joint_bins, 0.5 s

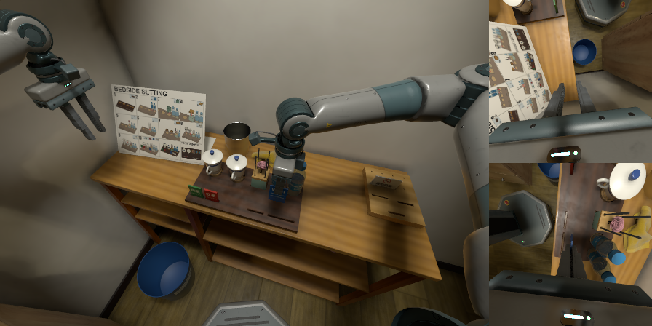R joints 95 36 -102 126 -92 81 21, 471 -136 151, 0 0 -100, 93 -36 0, 3. L joints 94 56 -82 90 92 -102 103, 632 417 277, 0 0 -100, -93 36 0, 30. Torso joints 730. Base. Camera 135 -5 653, 67 -5 -74, -7 -100 0

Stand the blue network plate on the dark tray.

109 102 120 114 106 120 144 1 126 128 127 129 127 130 129 59 133 128 128 128
